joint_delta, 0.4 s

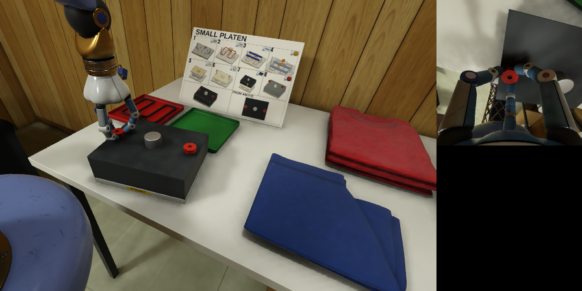R joints -44 33 -28 120 28 33 94, 430 136 98, 0 0 -100, -14 -99 0, 25, tips 0 -20 146, 20 7 146, -16 13 146. Torso joints 578. Camera 109 -271 416, 74 30 -60, 42 -90 7

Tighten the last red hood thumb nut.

R472506465503534504613484t500518491i472494486m517480488
